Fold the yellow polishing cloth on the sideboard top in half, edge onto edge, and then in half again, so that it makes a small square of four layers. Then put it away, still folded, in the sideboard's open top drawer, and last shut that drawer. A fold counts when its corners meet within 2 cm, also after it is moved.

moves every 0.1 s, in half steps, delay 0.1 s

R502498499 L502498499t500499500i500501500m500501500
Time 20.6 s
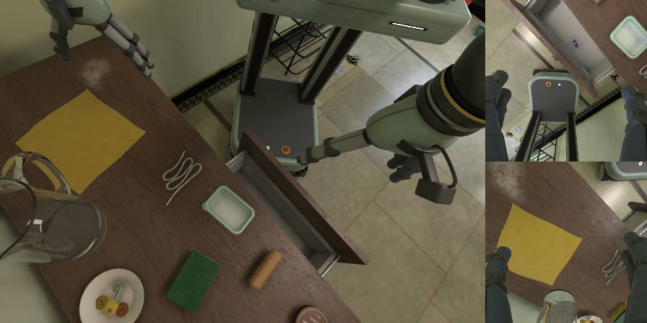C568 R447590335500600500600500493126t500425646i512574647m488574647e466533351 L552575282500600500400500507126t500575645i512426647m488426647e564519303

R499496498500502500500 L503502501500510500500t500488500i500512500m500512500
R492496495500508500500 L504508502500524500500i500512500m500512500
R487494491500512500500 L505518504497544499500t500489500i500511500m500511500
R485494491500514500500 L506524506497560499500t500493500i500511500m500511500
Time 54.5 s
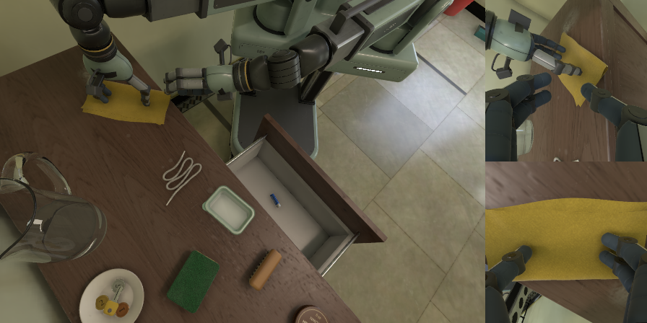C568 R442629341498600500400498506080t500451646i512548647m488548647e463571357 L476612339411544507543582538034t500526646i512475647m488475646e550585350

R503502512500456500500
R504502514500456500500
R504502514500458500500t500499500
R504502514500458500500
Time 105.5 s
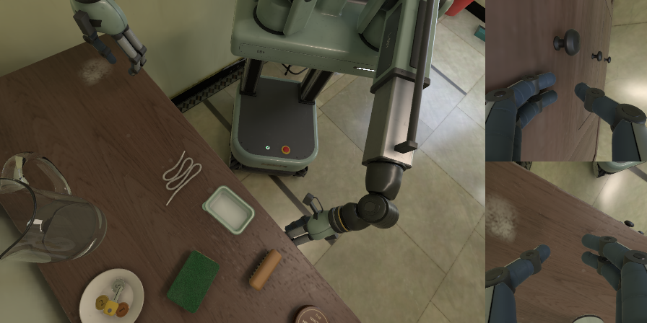C568 R447605348502600500594498467036t500473646i512526646m488526646e465552362 L552660263447584489566550557020t500519645i512480647m488482647e592605294

L488496489
L486496485
L483496485
L484496486
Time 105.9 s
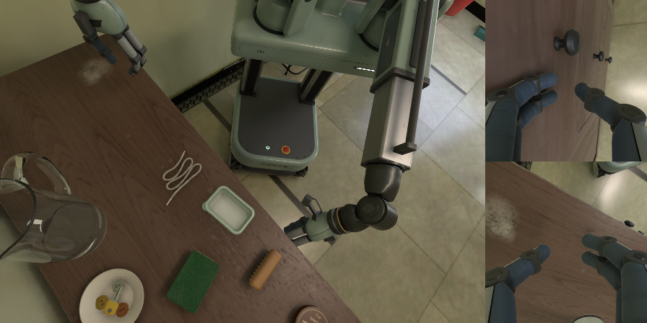C568 R447605348502600500594498467036t500473646i512526646m488526646e465552362 L551660262447584489566550557019t500519645i512482647m488483647e591605293

L486496485m500484502
L486496485
L486496485498500501500
L484496486m500483503
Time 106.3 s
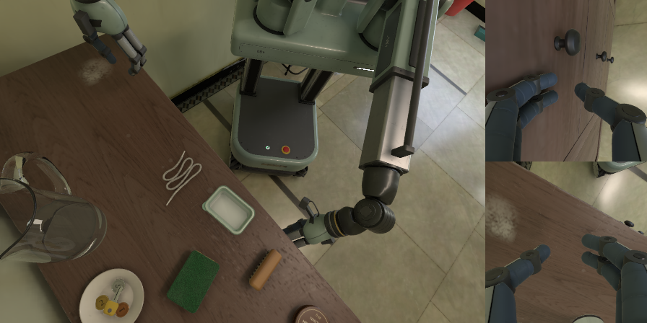C568 R447605348502600500594498467036t500473646i512526646m488526646e465552362 L549660261447584489566550557019t500519645i512482647m488484646e589605291

L482498483m500481503
L481498481m500479504
L500500500m500476504
L503502501i500494501m500474505
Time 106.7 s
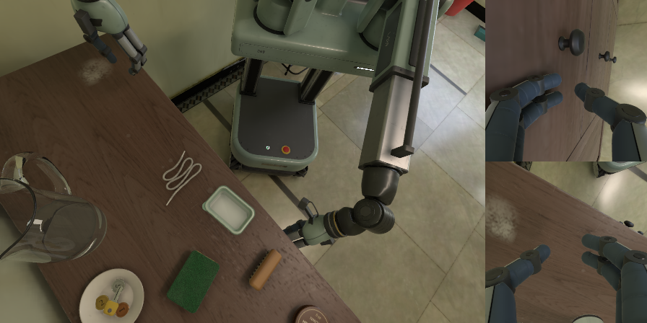C568 R447605348502600499594498467036t500473646i512526646m488526646e465552362 L548660260446583487565551556013t500519645i512487646m488490645e588605291

Lm500472504
Li500498500
Lm500476502
L494496494i500501500
L497496495t500505500i500496500m500473501
L508490505t500515500i500486500m500460498
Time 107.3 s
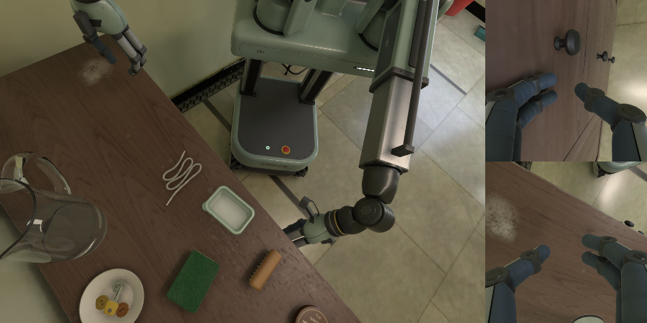C568 R447605348502600500594498467036t500473646i512526646m488526646e465552362 L549660261446583488565550557020t500519645i512481647m488482647e589606292

L523482518m500458497
L540474534t500510500m500459496
L553470542m500467495
L560470550m500482496
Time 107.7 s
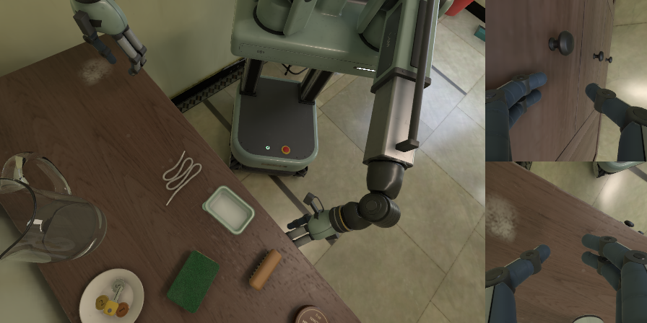C568 R447605348502600500594498467036t500473646i512526646m488526646e465552362 L552658264446583488565551557053t500532646i512469647m488455646e592604295

L560472550m500512502
L553476542m500523503
L541482536m500525503
L527488521m500516501
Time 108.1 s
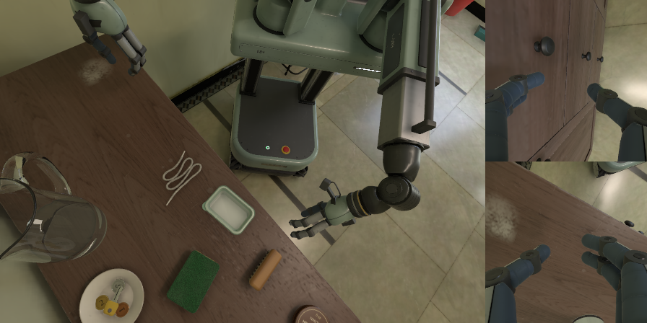C568 R447605348502600500594498467036t500473646i512526646m488526646e465552362 L562654272446583488565550556058t500534646i512467647m488450646e601600304

Lm500509500
L505496504m500504500
hold
hold
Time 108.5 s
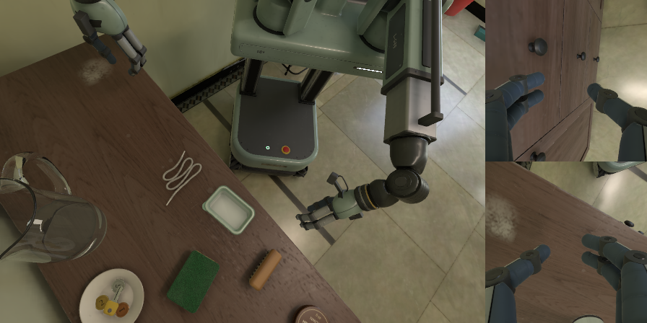C568 R447605348502600500594498467036t500473646i512526646m488526646e465552362 L565652275446583488565550557050t500534646i512467647m488466646e604599306

hold
hold
hold
hold
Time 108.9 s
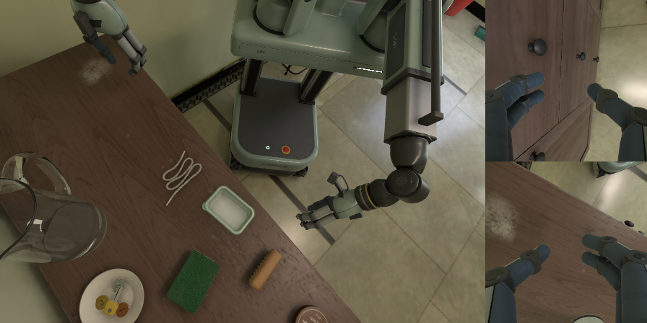C568 R447605348502600500594498467036t500473646i512526646m488526646e465552362 L565652275446584488565550557050t500534646i512467647m488467646e604598306

hold
hold
hold
hold
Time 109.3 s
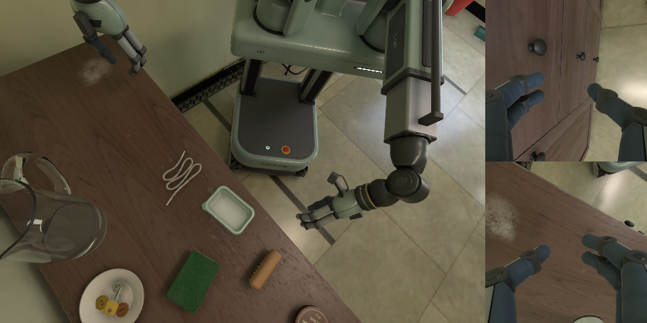C568 R447605348502600500594498467036t500473646i512526646m488526646e465552362 L565652275446584488565550557050t500534646i512467647m488467646e604598306

done
